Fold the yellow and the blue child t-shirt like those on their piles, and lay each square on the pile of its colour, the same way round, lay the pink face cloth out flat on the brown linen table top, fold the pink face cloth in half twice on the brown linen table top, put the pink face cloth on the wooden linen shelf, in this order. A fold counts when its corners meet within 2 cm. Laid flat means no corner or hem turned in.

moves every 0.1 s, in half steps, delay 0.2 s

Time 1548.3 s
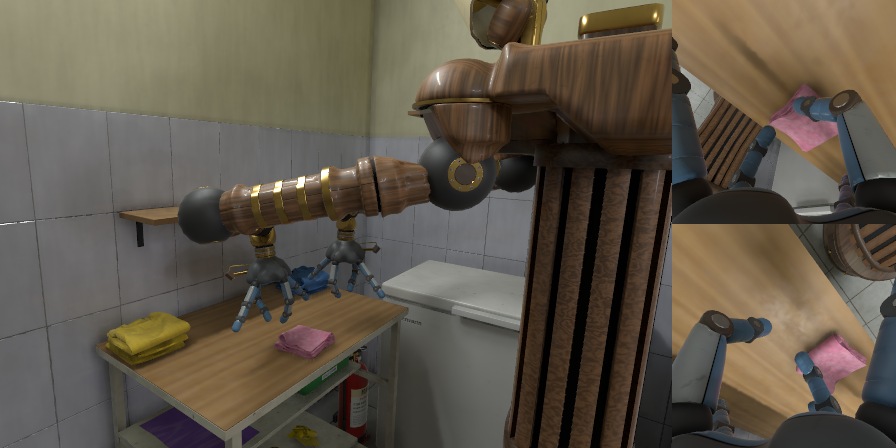C511 R511619575500600500442500418050t500465679i646500658m500535679r354500657e601525623 L459624526517598488420521557040t500530679i645500659m500470679r354500658e443533432

Re493488495 Le506488508
Re493486495 Le507484509
Re493486495 Le507484509
Re493486495 Le507486509
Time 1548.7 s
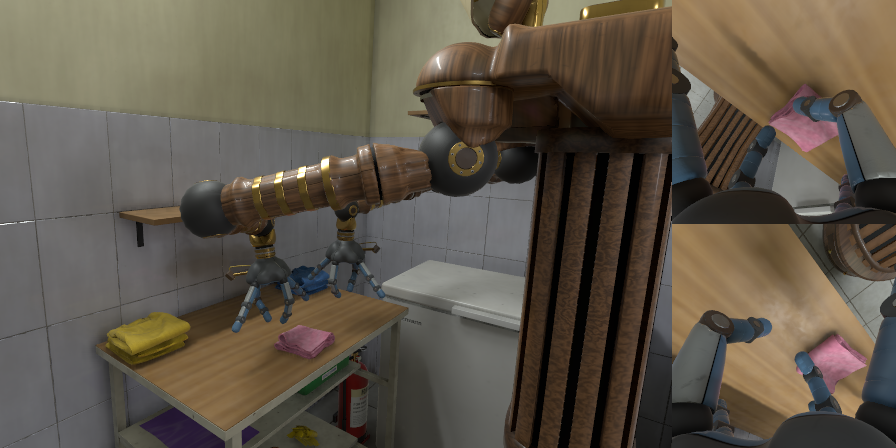C511 R511619575500600500442500418050t500465679i646500658m500535679r354500657e600522622 L459624526517598487421521557040t500530679i645500659m500470679r354500658e444530433

Re495488494 Le509488508
Re494486492 Le509484508
Re494484492 Le509482511
Re494486492 Le509482511
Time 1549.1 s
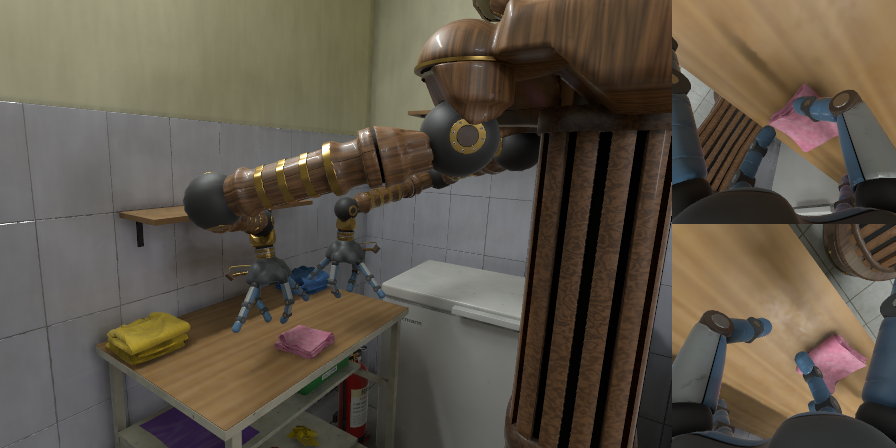C511 R511619575500600500442500418050t500465679i646500658m500535679r354500657e600518621 L458624526517598487420521557040t500530679i645500659m500470679r354500658e445526434

Re494484492 Le509482511
Re494484492 Le510482510
Re493484491 L500496497e510482510
Re494486492 Le510486510
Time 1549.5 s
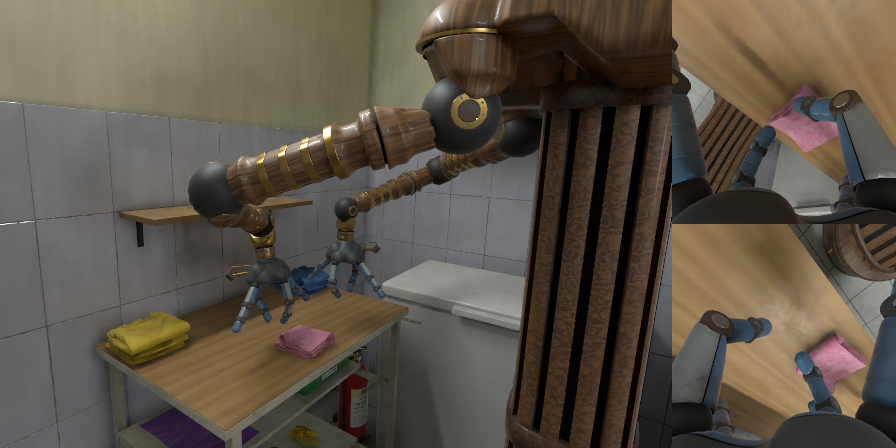C511 R511619576500600500442500418050t500465679i646500658m500535679r354500657e599515619 L459624526517598487421521557040t500530679i645500659m500470679r354500658e447521435

Re493490495 Le507490509
R500496497e493492495 Le505492509
Re495494497
L502496499
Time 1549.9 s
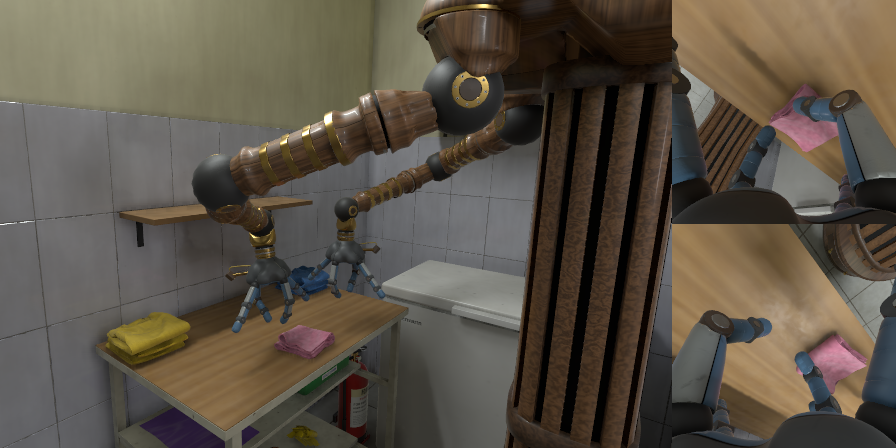C511 R511619575500600500442500418050t500465679i646500658m500535679r354500657e598512618 L459624525517598487421521557040t500530679i645500659m500470679r354500658e448518436

hold
hold
hold
hold
R498498491 L496496488500494497500
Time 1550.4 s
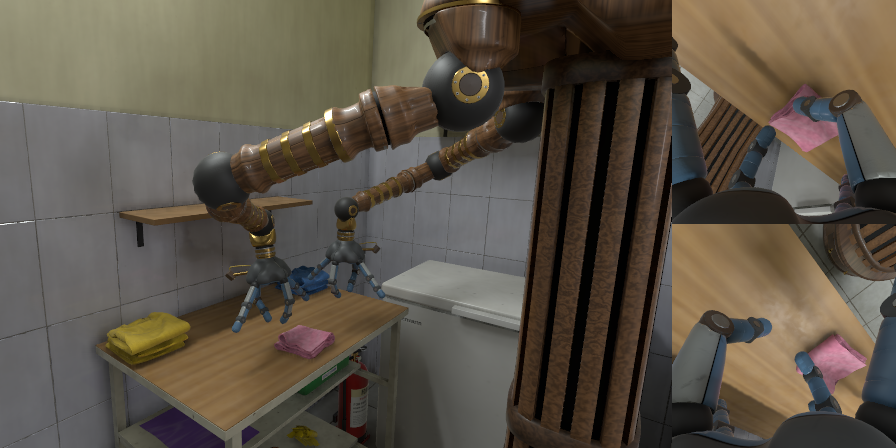C511 R511619575500600500442500418050t500465679i646500658m500535679r354500657e598511618 L459623526517598488420521557040t500530679i645500659m500470679r354500658e448518436

R493498485 L491494479501486494500
R489498480500498500500 L488492472502482493500
R485498478 L486492470502482493500
R487498477500498500500 L485494468501480492500
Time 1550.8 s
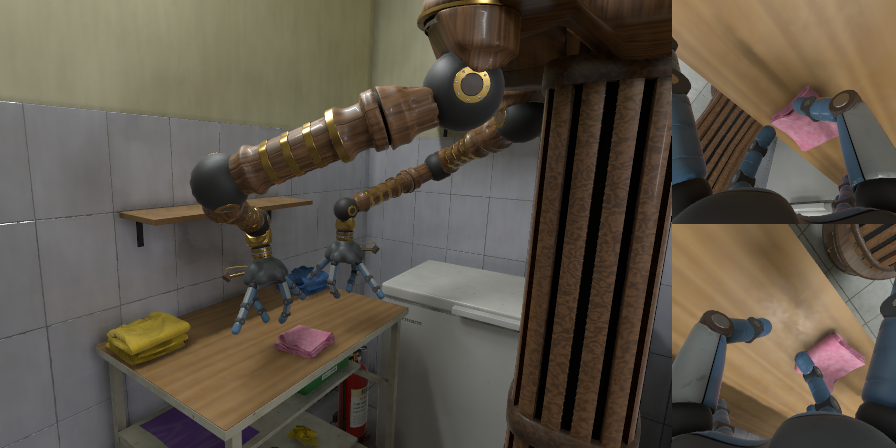C511 R509619573500600500443500418050t500465679i646500658m500535679r354500657e596512617 L457623522521597490417523550040t500530679i645500659m500470679r354500658e448519431

R486500476 L487494467503480490500
R484500477500498500500 L487492464503478490500e501506459
R485500474 L486492463501476489500e502506458
R483500472501498502500 L486494463501474489500e504510456
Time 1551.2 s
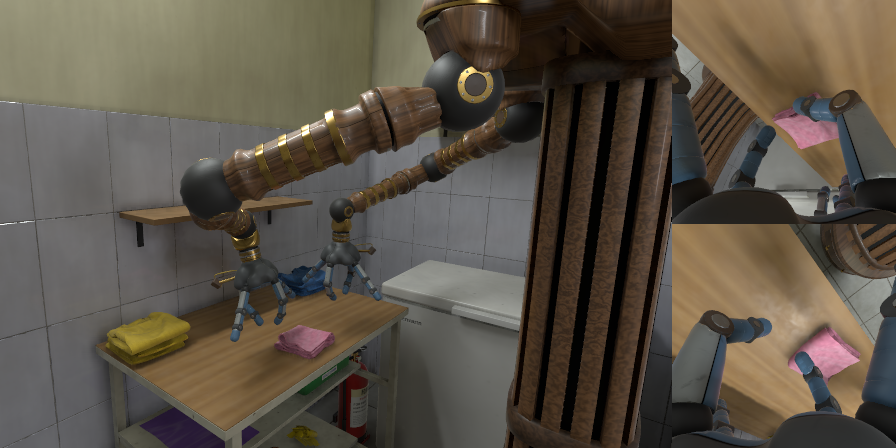C511 R506619568500600500444500417050t500465679i646500658m500535679r354500657e592513616 L454621515529596495411528537040t500530679i645500659m500470679r354500658e448520420

R483502472501496502500 L487496462501472489500
R480502472 L487494462501472489500
R482504471500498500500 L487496462503472488500
R482504471500498500500e465506485 L489498460502472486500
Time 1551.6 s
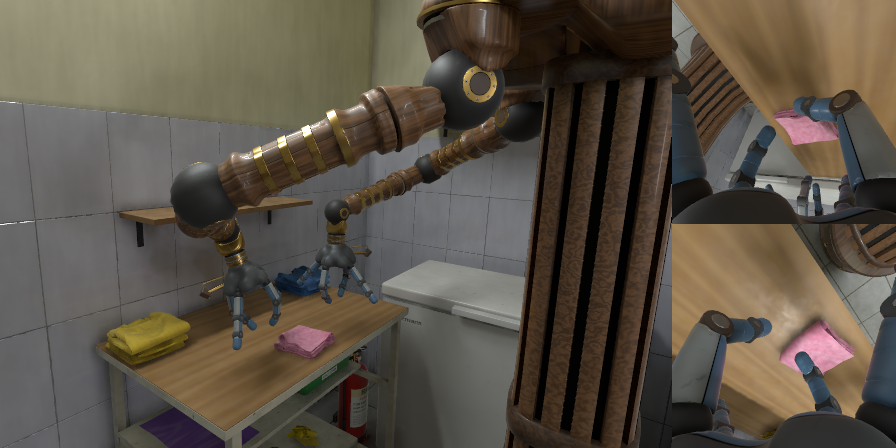C511 R501620562500600500445500416050t500465679i646500658m500535679r354500657e586515613 L451620508537593503408536518040t500530679i645500659m500470679r354500658e449523408

R479506471e465504485 L492498461502470486500
R479506471500498500500 L491498463501470489500
R479508471500496500500 L494500464503470488500
R479510471 L497502464503470488500
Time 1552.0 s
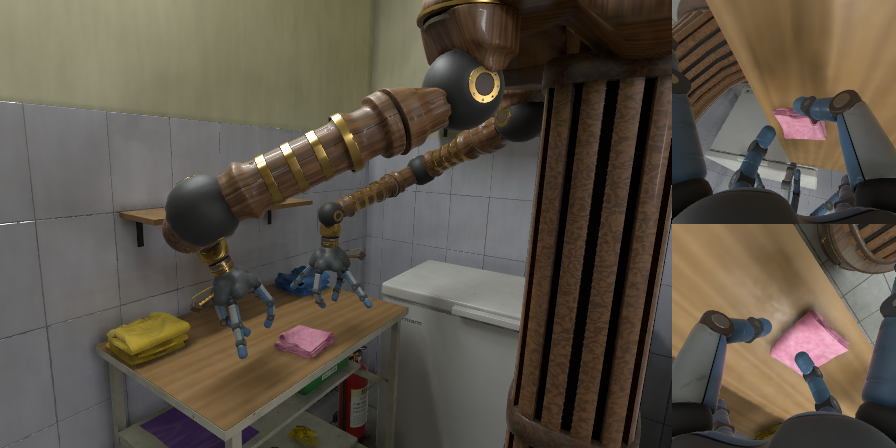C511 R497622556501600500446500416050t500465679i646500658m500535679r354500657e579516610 L449620499544589514410544498040t500530679i645500659m500470679r354500658e453527395

R479510471500498503500 L494500464502470486500e521516455
R479510473500498503500 L497500464502470486500e522514457
R480512475 L498504466501470489500
R483514475500498500500 L500504467501470489500
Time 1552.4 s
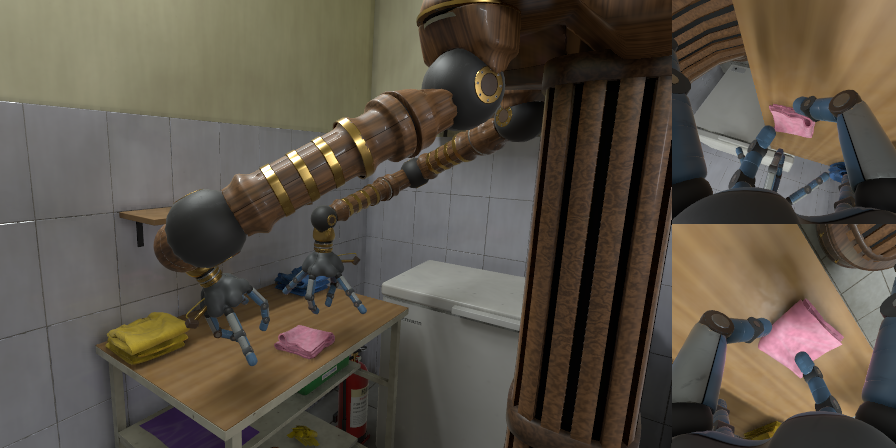C511 R491624550500600500448500414050t500465679i646500658m500535679r354500657e573519606 L447620492548584527418553478040t500529679i645500659m500470679r354500658e458531383

R486514476500496500500 L501504466503472488500
R485514478 L504504469503472488500
R487514480 L503504472501474489500
R489516483 L505506473501474489500e528516468
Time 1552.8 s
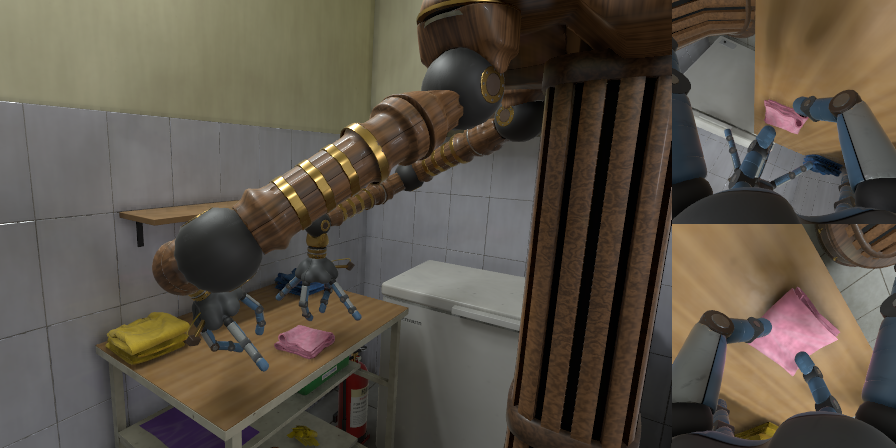C511 R487628544500600500450500413050t500465679i646500658m500535679r354500657e567522601 L447622485547579539430561462040t500529679i645500659m500470679r354500658e466536372

R490518485 L505506473501476489500
R490518485 L504506476503476490500
R490518487e482506484 L507506479501478492500
R493520488 L508506481501480492500
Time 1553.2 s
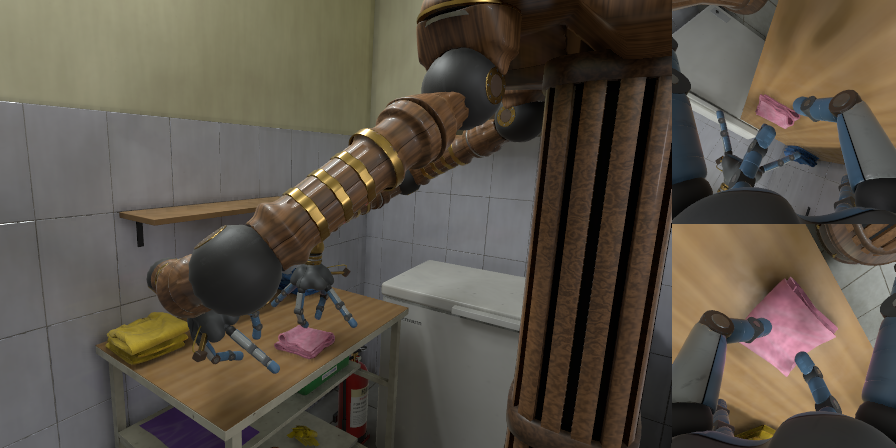C511 R484632541500600500450500413050t500465679i646500658m500535679r354500657e564525597 L447623480545575549444567450040t500529679i645500659m500470679r354500658e474540364

R495518491501498502500 L506504482502482493500
R498516491 L508504484502484493500
R498514494 L507504487501486494500
R500508497 L505502493500492497500
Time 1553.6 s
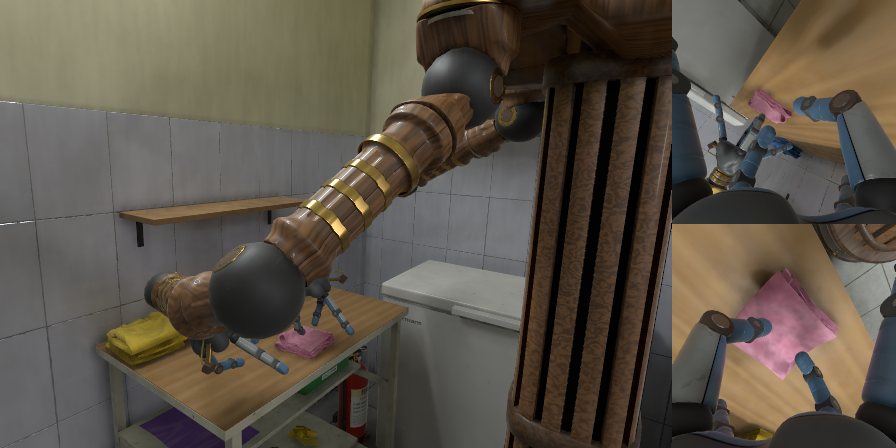C511 R482636538500600500451500413050t500465679i646500658m500535679r354500657e561526594 L448625476542571556456570444040t500529679i645500659m500470679r354500658e481544358

R502502499
hold
hold
hold
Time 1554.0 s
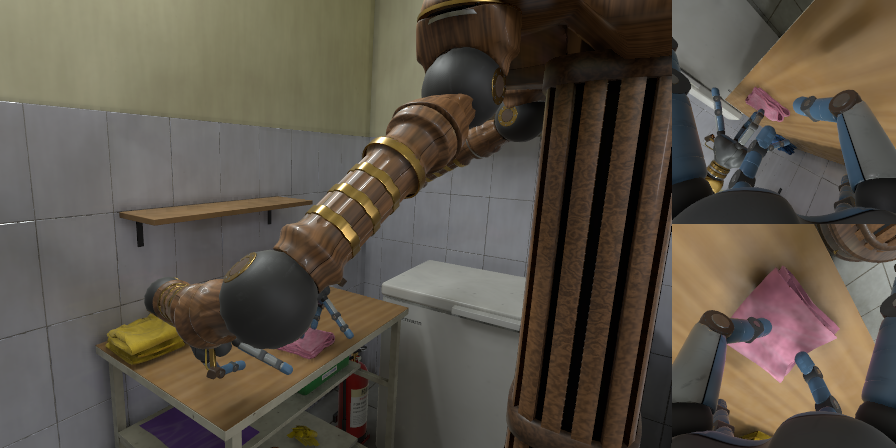C511 R482638538500600500451500413050t500465679i646500658m500535679r354500657e561527594 L448625475541571558459571443040t500529679i645500659m500470679r354500658e483544357

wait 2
L506498501
hold
L503498500
hold
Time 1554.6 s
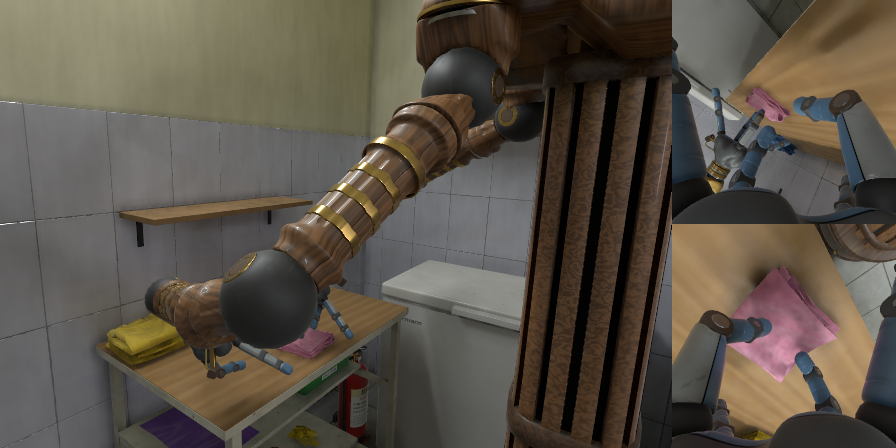C511 R482638538500600500451500413050t500465679i646500658m500535679r354500657e561527594 L449625475541571558459571443040t500529679i645500659m500470679r354500658e483544357

hold
R503500500
R504504502
R505508503
R505510503497500500500
R504510502
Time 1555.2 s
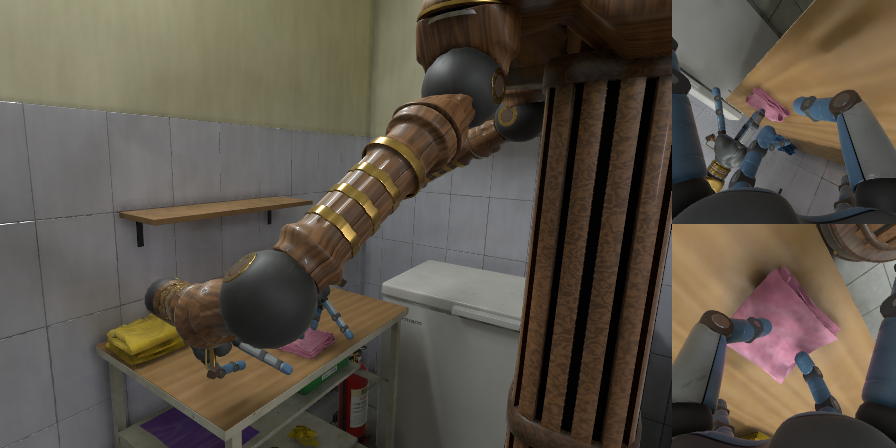C511 R482639538500600500451500413050t500465679i646500658m500535679r354500657e561528594 L449625475541571558459571443040t500529679i645500659m500470679r354500658e483544357

R503510500500500500500
R503508500
R503508500
R503506500
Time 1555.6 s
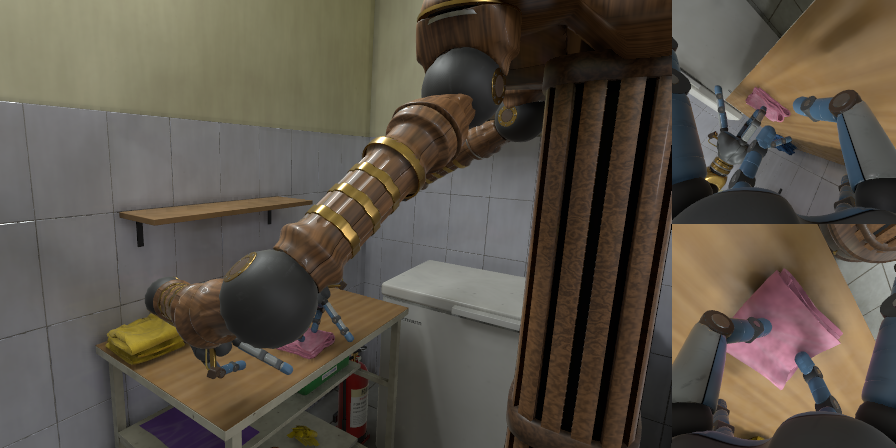C511 R482641538500600500451500413050t500465679i646500658m500535679r354500657e561529593 L449625475541571558459571443040t500529679i645500659m500470679r354500658e483544357

R502506499
R501504502
R503502500
R503502500
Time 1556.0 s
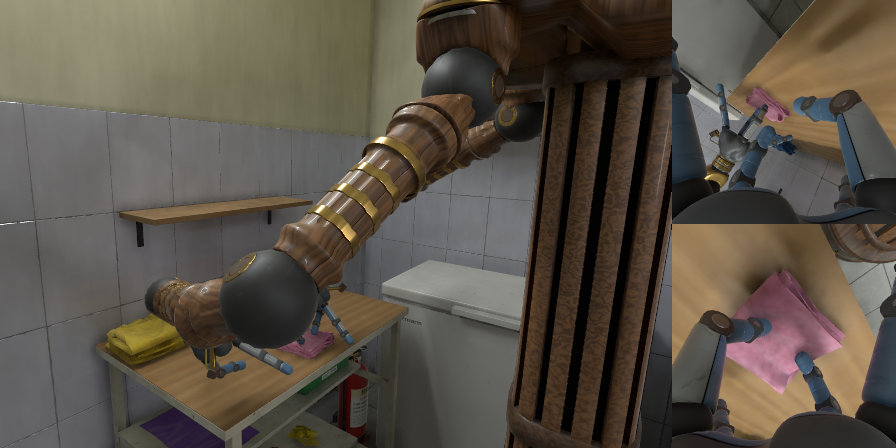C511 R482643538500600500451500413050t500465679i646500658m500535679r354500657e561530592 L449625475541571558459571443040t500529679i645500659m500470679r354500658e483544357

R503502500
R501502502
R501502502
R503502500
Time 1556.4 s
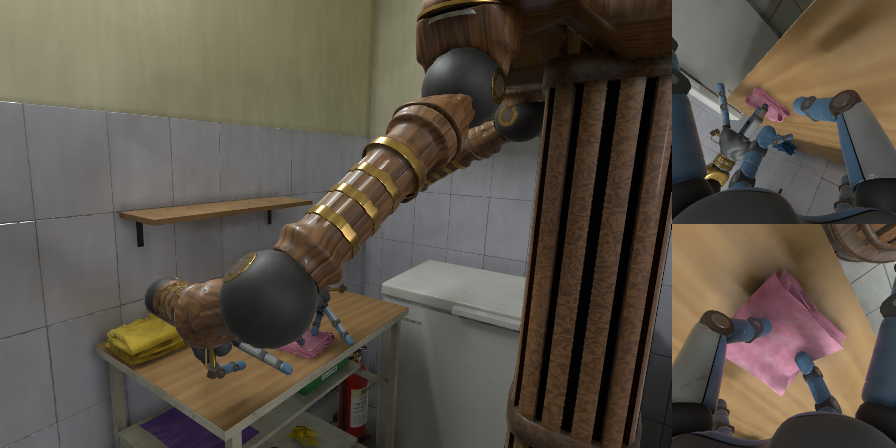C511 R482644538500600500451500413050t500465679i646500658m500535679r354500657e561531592 L449625475541571558459571443040t500529679i645500659m500470679r354500658e483544357

hold
R503502500
hold
R503502500t500500501m499500501
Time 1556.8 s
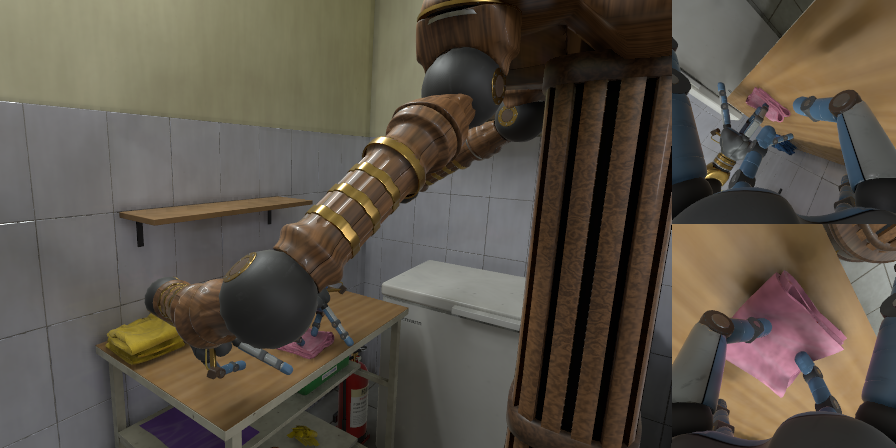C511 R482644538500600500451500413050t500465679i646500658m500535679r354500657e561531592 L449625475541571558459571443040t500529679i645500659m500470679r354500658e483544357

hold
R503502500
hold
R503502500t500499500
R503504500
hold
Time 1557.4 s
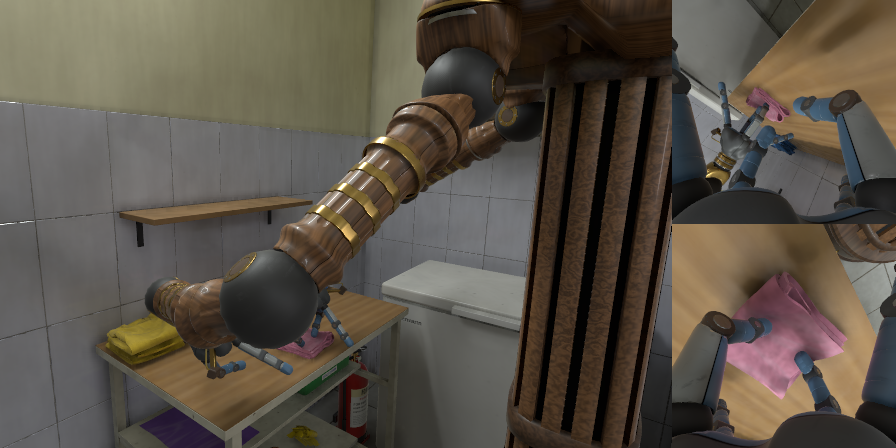C511 R482644538500600500451500413049t500466679i646500658m500535679r354500657e561531592 L449625475541571558459571443040t500529679i645500659m500470679r354500658e483544357

hold
R504500499
R508502497
R509502495
R509502495t500499500m501501500
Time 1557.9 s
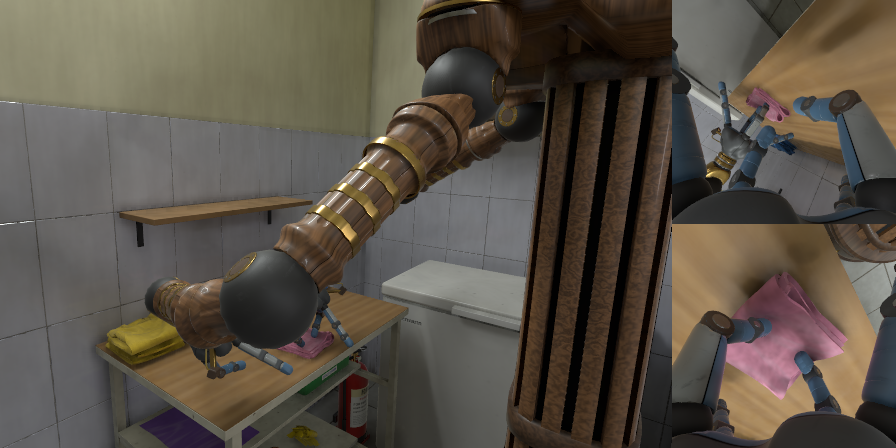C511 R482645538500600500451500413049t500465679i646500658m500534679r354500657e562531592 L449625475541571558459571443040t500529679i645500659m500470679r354500658e483544357

R511500494
R512500493
R512502493
R514502492m502502500e497498500
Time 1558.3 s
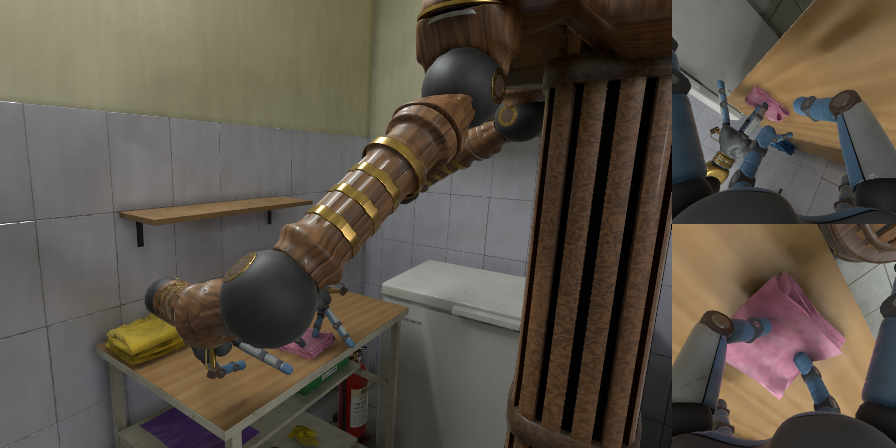C511 R484645537500600500451500413049t500465679i646500658m499534679r354500657e562532592 L449625475541571558459571443040t500529679i645500659m500470679r354500658e483544357

R514502492
R512502493
R513500494m502502501
R515500493
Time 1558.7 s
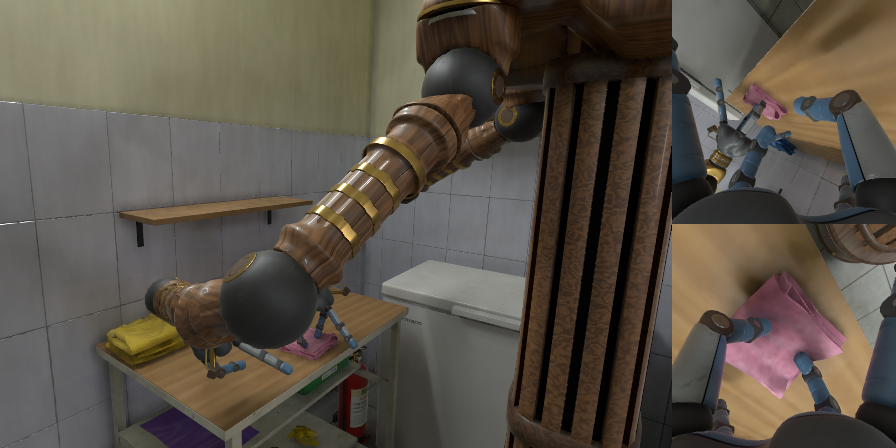C511 R485645536500600500451500413049t500465679i646500658m500534678r354500657e562531592 L449625475541571558459571443040t500529679i645500659m500470679r354500658e483544357

R512502493
R511502494m501502501
R509500495
R509500495
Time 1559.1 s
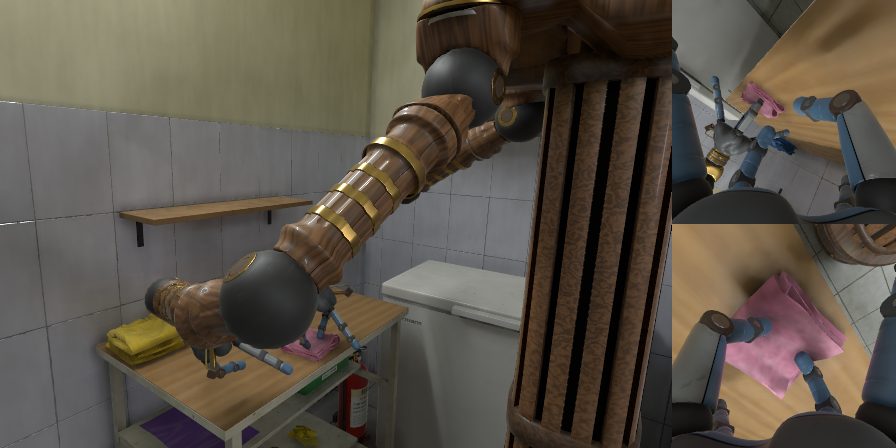C511 R487645535500600500451500413050t500465679i646500658m500534678r354500657e563532593 L449625475541571558459571443040t500529679i645500659m500470679r354500658e483544357

hold
Rm501502502
R503502498t500500501
hold
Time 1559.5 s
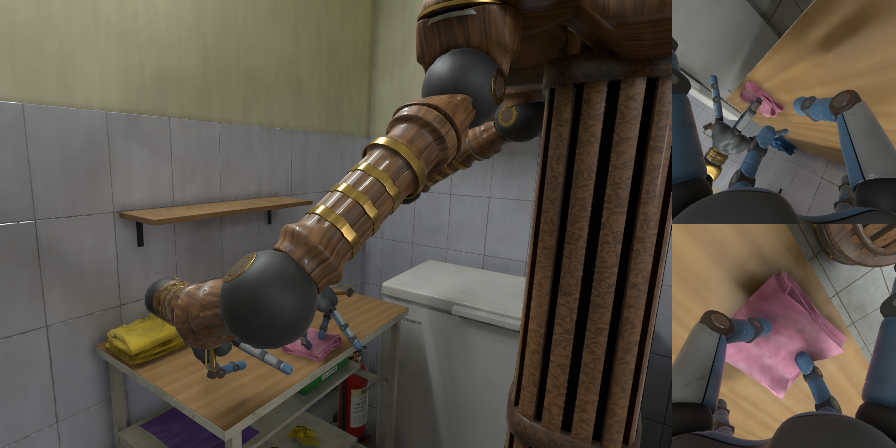C511 R488645534500600500451500413050t500465679i646500658m500534679r354500657e564532593 L449625475541571558459571443040t500529679i645500659m500470679r354500658e483544357

Rm501502501
hold
R508502497
R509502495
R511502494t500499500
R514502492
R515502490m501503500
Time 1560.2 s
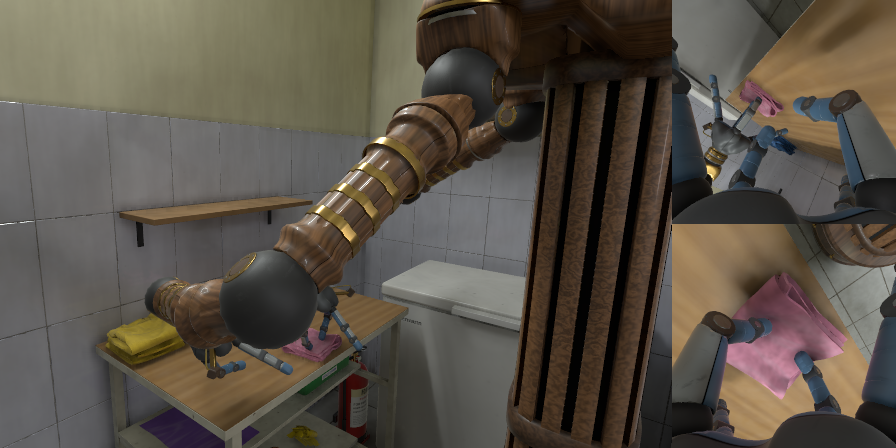C511 R489645534500600500450500413049t500466679i646500658m500534679r354500657e564532593 L449625475541571558459571443040t500529679i645500659m500470679r354500658e483544357

R515502490t500499500
R515502490
R515502490
R515502490t500499500
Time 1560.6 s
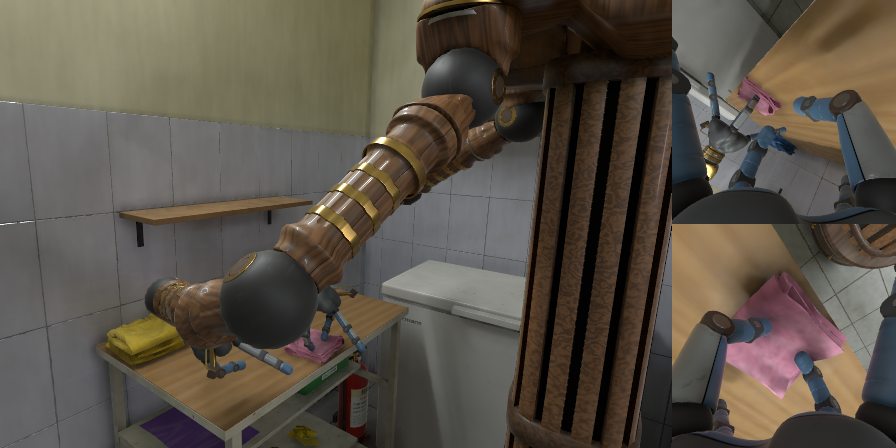C511 R491645532500600500451500413050t500466679i646500658m500535679r354500657e565532593 L449625475541571558459571443040t500529679i645500659m500470679r354500658e483544357

R518502491
R518502491
R517500489
R517500489
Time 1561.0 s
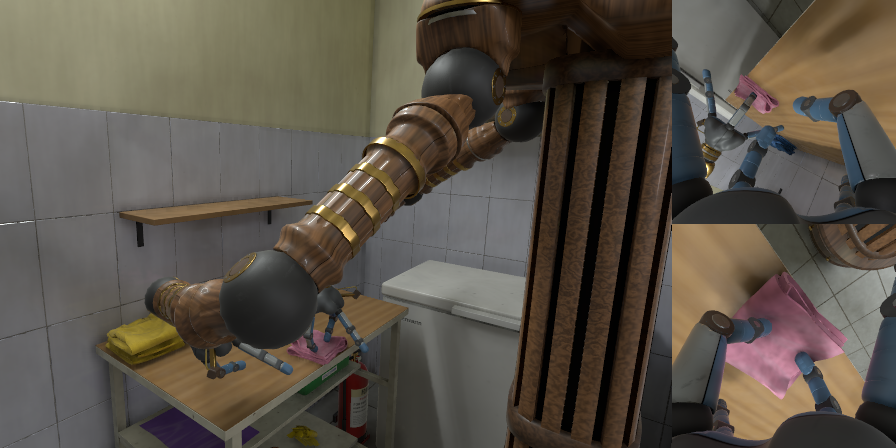C511 R494645530500600500451500413050t500466678i646500658m500535679r354500657e566533594 L449625475541571558459571443040t500529679i645500659m500470679r354500658e483544357

R517502489m501501501
R515502490t500501500m500498500r501500501e498500497
R515500490t500504499i497500502m500493498r505500504e496498498
R515500490t500507497i492500506m500490496r507500506
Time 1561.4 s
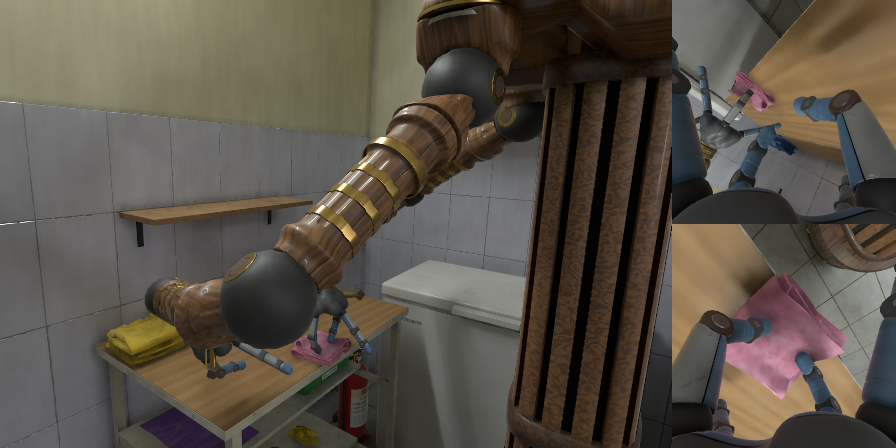C511 R496645528500600500451500413050t500466678i646500658m500535679r354500657e567533594 L449625475541571558459571443040t500529679i645500659m500470679r354500658e483544357

R517502492t500505498i492500506m500493497r508500506
R513502494t500502500i492500506m500498500r508500506
R511500494t500498501i492500506m500502501r508500506
R511498494i493500505m501503502r507500505
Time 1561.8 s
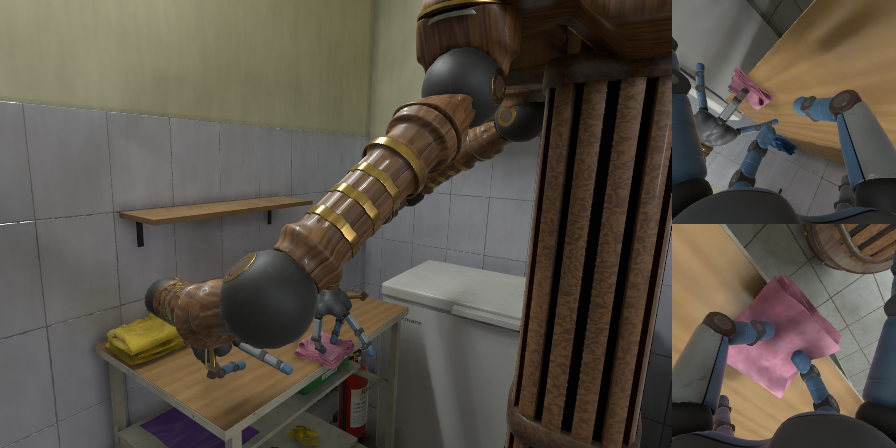C511 R499645526500600500451500413036t500471676i639500663m499527675r361500663e567534594 L449625475541571558459571443040t500529679i645500659m500470679r354500658e483544357

R511500494t500498501i496500503m501503502r504500503
Ri501500499r499500499
Rt500499501i505500497m501503501r496500497
Ri506500496r494500496
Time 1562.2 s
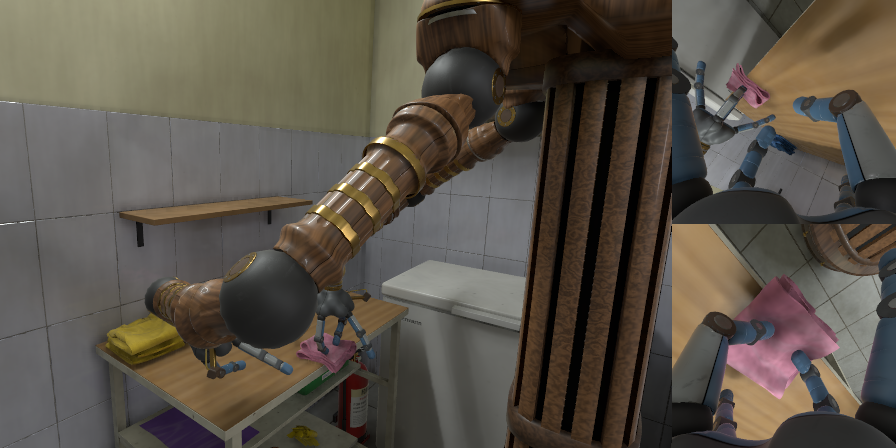C511 R500645525500600500451500413040t500469677i632500668m499529677r368500668e568534594 L449625475541571558459571443040t500529679i645500659m500470679r354500658e483544357

R503500500i506500496r494500496
Ri504500497r495500496
Rt500499501i504500497m500502501r496500497
R503496500i503500497
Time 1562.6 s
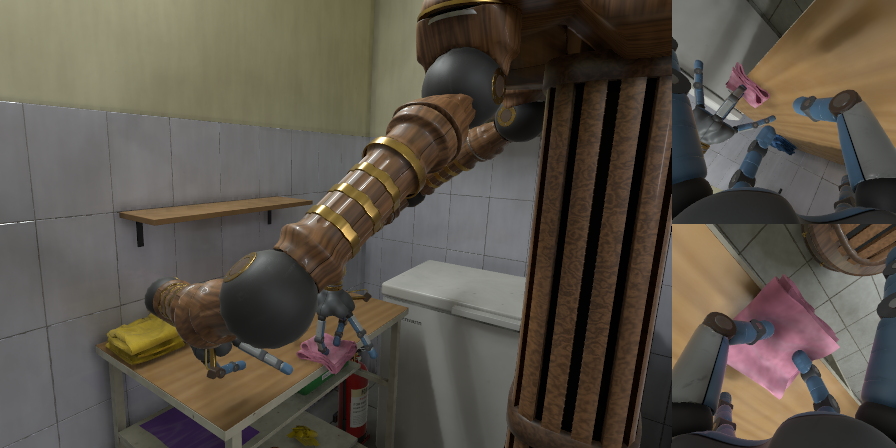C511 R501645525500600500451500413041t500469678i639500664m500530677r361500663e568534594 L449625475541571558459571443040t500529679i645500659m500470679r354500658e483544357

R503492500i503500498r497500498
R501488502i502500498
R501484502
R503478500i501500499r499500499
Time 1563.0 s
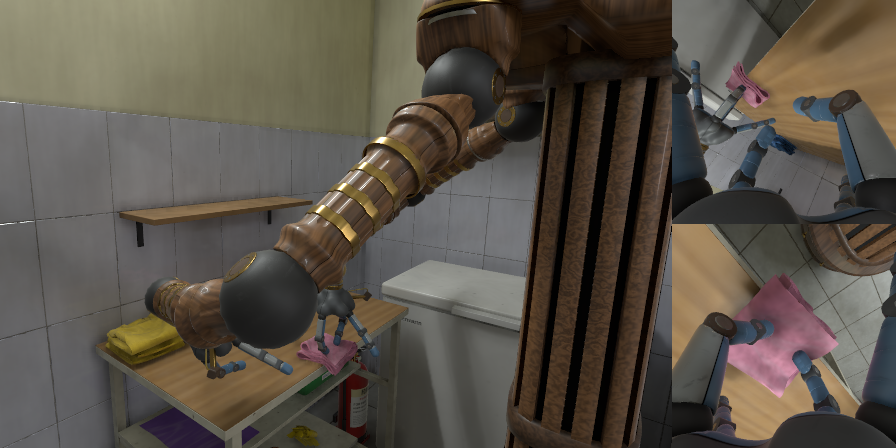C511 R501643525500600500451500413043t500469679i642500661m500531678r357500660e568534595 L449625475541571558459571443040t500529679i645500659m500470679r354500658e483544357

R503476500
R503482500t500497500i503500497m500503501r497500497
hold
Rr496500496
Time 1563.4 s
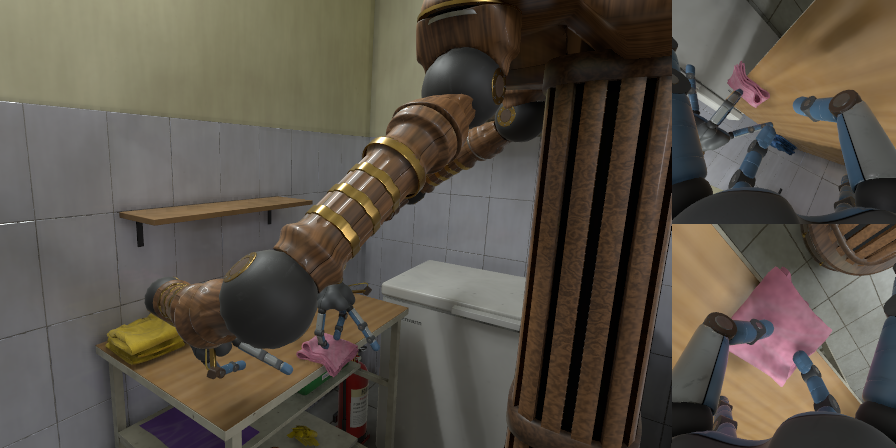C511 R501639525500600500451500413044t500468679i643500660m500532678r358500661e568532596 L449625475541571558459571443040t500529679i645500659m500470679r354500658e483544357

Rr496500496
Rt500498500m500502500r495500496
R504492499500506503500t500493500m500507500
R508484497498512507500t500488500m500513500r497500497
R510478497497514510500t500487500m500514500
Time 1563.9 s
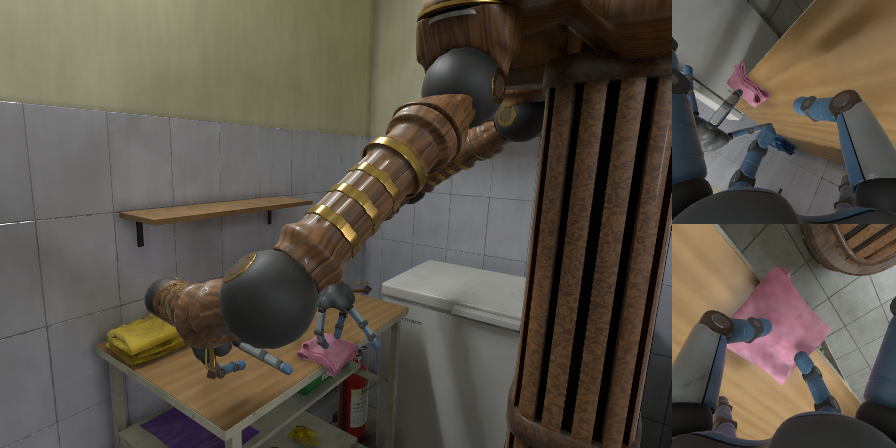C511 R501638525499600500449499414053t500463679i646500657m500536679r355500658e569532596 L448625475541571558459571443040t500529679i645500659m500470679r354500658e483544357

R512476498499516511500e526502513
R512476496497520512500e528504513
R512476496496522511500 L503498500
R513478494496522514500
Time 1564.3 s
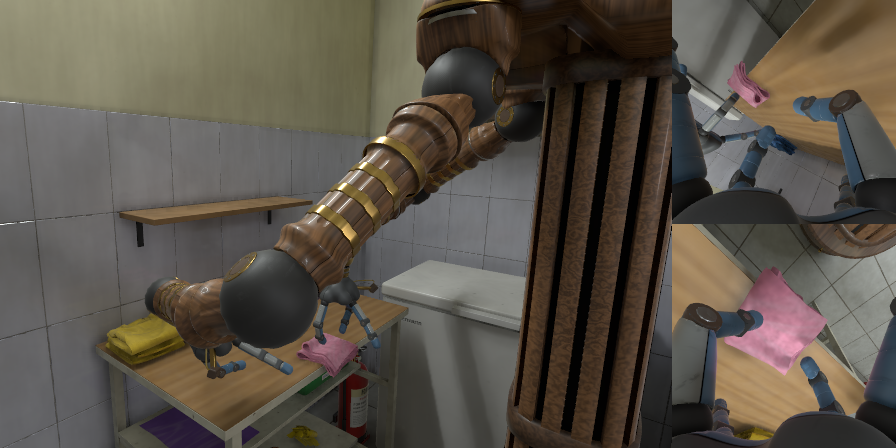C511 R502633524491600498439493421079t500451679i646500657m500549679r354500657e575533599 L449625475541571558459571443040t500529679i645500659m500470679r354500658e483544357

R515480493497524515500
R518486494497524515500
R518492494497524515500
R518498491495526517500
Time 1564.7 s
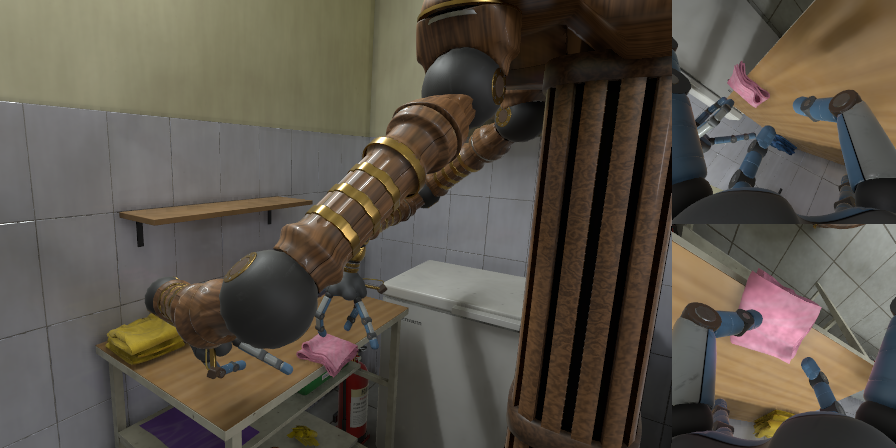C511 R504629523480598498427484434080t500450679i646500657m500550679r354500657e585537601 L449625475541571558459571443040t500529679i645500659m500470679r354500658e483544357

R521502488495528517500
R524502489495530517500
R527504486496530518500
R526506485496528518500
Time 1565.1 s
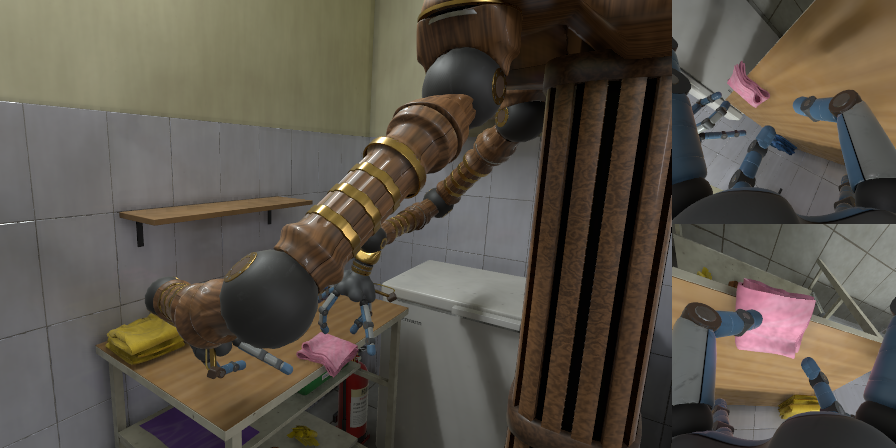C511 R508629521468595500417472452080t500450679i646500657m500550679r354500657e598546599 L449625475541571558459571443040t500529679i645500659m500470679r354500658e483544357

R526506485496528518500
R526506485496530518500
R526508485496530518500
R523510487496530518500
